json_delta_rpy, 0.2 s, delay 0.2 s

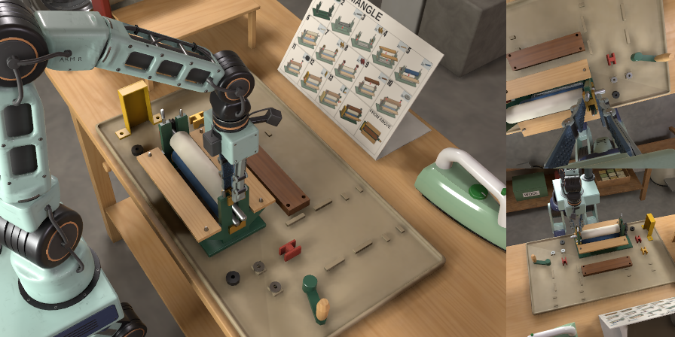R 390 -39 191, 0 0 -100, -1 -100 0, 25. Base. Camera -9 -695 1112, 37 55 -75, 83 -56 0

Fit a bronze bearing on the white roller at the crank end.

{"arm": {"position": {"x": 0.0, "y": -0.1, "z": -5.3}, "grip": 0.00}}
